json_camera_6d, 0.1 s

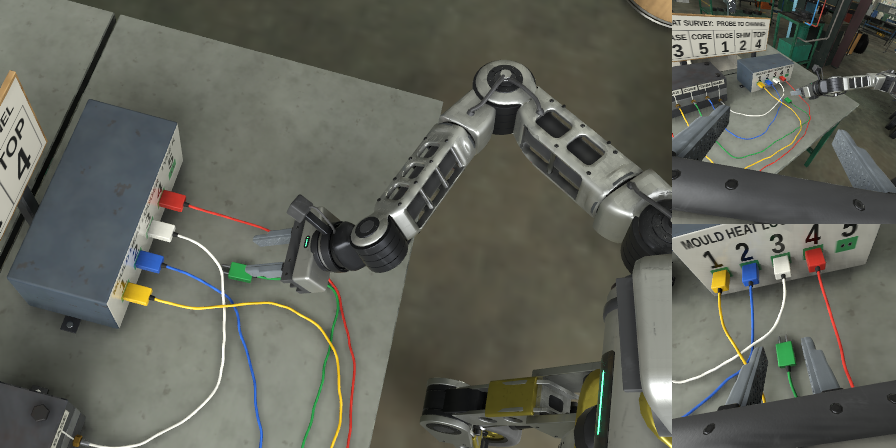R -112 46 1100, -81 10 58, 19 -89 42, 38. L 92 391 647, -49 -65 59, 87 -40 28, 110. Camera 1108, 11 -41 -91
{"right": {"position": [-0.112, 0.046, 1.100], "rotation": [-0.556, -0.450, -0.698, 0.190, -0.887, 0.421], "gripper": 0.038}, "left": {"position": [0.092, 0.391, 0.647], "rotation": [-0.052, -0.649, -0.759, 0.873, -0.399, 0.281], "gripper": 0.110}}

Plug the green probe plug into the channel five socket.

{"right": {"position": [-0.115, 0.048, 1.104], "rotation": [-0.557, -0.450, -0.698, 0.190, -0.887, 0.421], "gripper": 0.038}, "left": {"position": [0.092, 0.391, 0.647], "rotation": [-0.052, -0.649, -0.759, 0.873, -0.399, 0.281], "gripper": 0.110}}
